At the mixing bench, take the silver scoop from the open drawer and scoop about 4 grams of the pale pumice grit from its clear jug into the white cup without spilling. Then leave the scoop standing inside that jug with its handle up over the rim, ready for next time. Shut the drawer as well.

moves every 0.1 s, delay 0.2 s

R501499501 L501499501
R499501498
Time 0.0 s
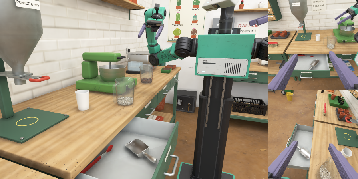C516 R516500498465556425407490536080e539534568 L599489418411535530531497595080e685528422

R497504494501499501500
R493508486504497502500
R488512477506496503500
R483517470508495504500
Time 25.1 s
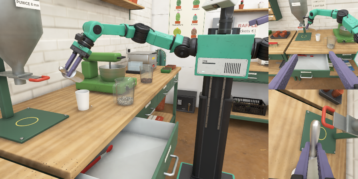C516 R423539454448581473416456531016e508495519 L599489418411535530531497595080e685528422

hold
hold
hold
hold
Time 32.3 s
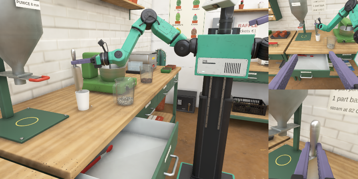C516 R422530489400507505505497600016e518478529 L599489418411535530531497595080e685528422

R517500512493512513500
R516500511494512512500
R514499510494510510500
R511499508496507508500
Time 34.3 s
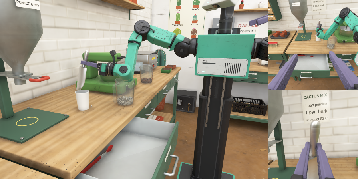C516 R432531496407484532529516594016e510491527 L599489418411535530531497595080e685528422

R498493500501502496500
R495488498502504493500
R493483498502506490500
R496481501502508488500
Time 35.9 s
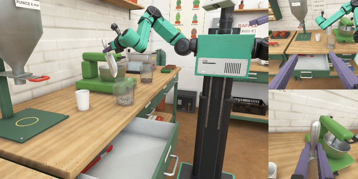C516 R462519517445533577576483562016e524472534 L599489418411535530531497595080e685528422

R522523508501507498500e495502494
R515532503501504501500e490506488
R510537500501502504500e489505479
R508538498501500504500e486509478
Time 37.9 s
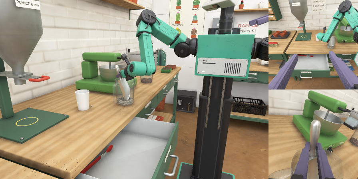C516 R477555521457531584584480551016e516479517 L599489418411535530531497595080e685528422

hold
hold
hold
hold
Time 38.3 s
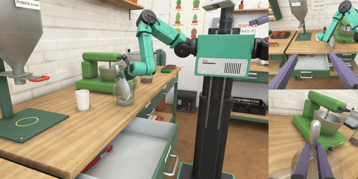C516 R477555521457531584584480551016e516479517 L599489418411535530531497595080e685528422

hold
hold
hold
hold
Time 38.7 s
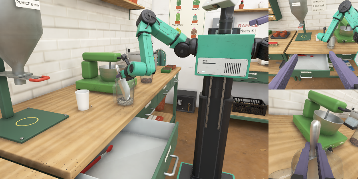C516 R477555521457532584584480551016e516479517 L599489418411535530531497595080e685528422

hold
hold
hold
hold
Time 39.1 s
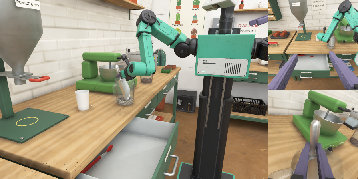C516 R477555521457532584584480551016e516479517 L599489418411535530531497595080e685528422

hold
hold
hold
hold
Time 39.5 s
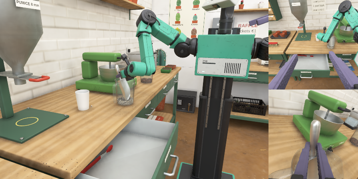C516 R477555521457531584584480551016e516479517 L599489418411535530531497595080e685528422

hold
hold
hold
hold
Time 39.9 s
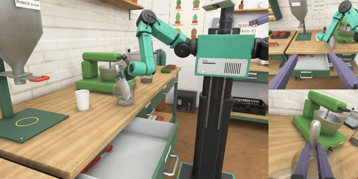C516 R477555521457531584584480551016e516479517 L599489418411535530531497595080e685528422

hold
hold
hold
hold
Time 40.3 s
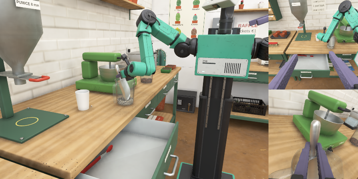C516 R477555521457531584584480551016e516479517 L599489418411535530531497595080e685528422

hold
hold
hold
hold
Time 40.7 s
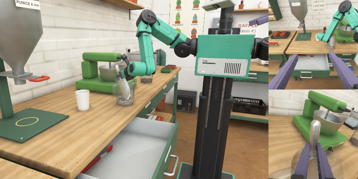C516 R477555521457531584584480551016e516479517 L599489418411535530531497595080e685528422

hold
hold
hold
hold
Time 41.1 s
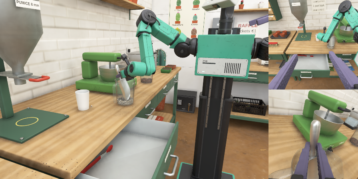C516 R477555521457531584584480551016e516479517 L599489418411535530531497595080e685528422

hold
hold
hold
hold
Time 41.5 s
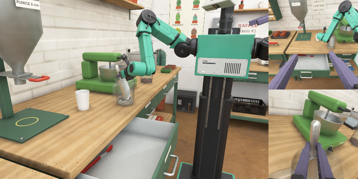C516 R477555521457531584584480551016e516479517 L599489418411535530531497595080e685528422

hold
hold
hold
hold
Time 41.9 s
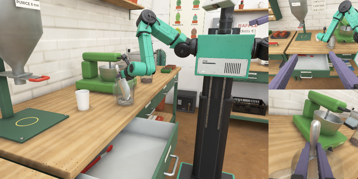C516 R477555521457531584584480551016e516479517 L599489418411535530531497595080e685528422

hold
hold
hold
hold
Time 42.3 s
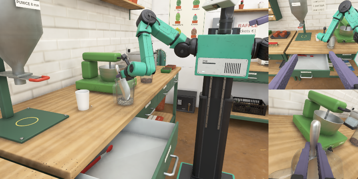C516 R477555521457531584584480551016e516479517 L599489418411535530531497595080e685528422

hold
hold
hold
hold
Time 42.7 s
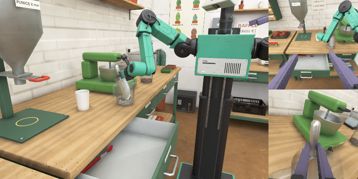C516 R477555521457531584584480551016e516479517 L599489418411535530531497595080e685528422

hold
hold
hold
hold
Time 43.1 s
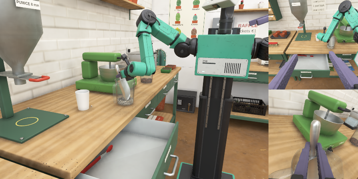C516 R477555521457531584584480551016e516479517 L599489418411535530531497595080e685528422

hold
hold
hold
hold
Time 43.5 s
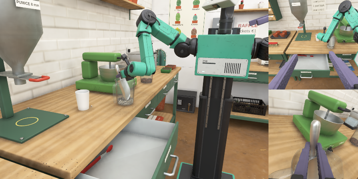C516 R477555521457531584584480551016e516479517 L599489418411535530531497595080e685528422

hold
hold
hold
hold
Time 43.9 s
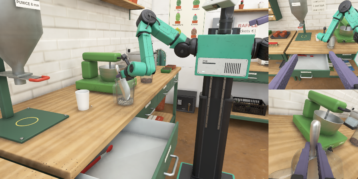C516 R477555521457531584584480551016e516479517 L599489418411535530531497595080e685528422

hold
hold
hold
hold
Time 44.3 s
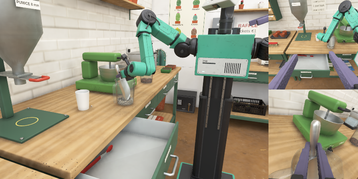C516 R477555521457531584584480551016e516479517 L599489418411535530531497595080e685528422

hold
hold
hold
hold
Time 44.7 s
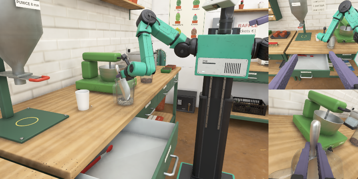C516 R477555521457531584584480551016e516479517 L599489418411535530531497595080e685528422

hold
hold
hold
hold
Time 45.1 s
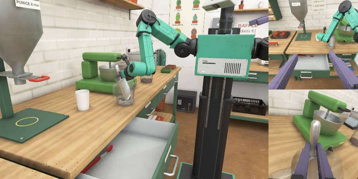C516 R477555521457531584584480551016e516479517 L599489418411535530531497595080e685528422

hold
hold
hold
hold
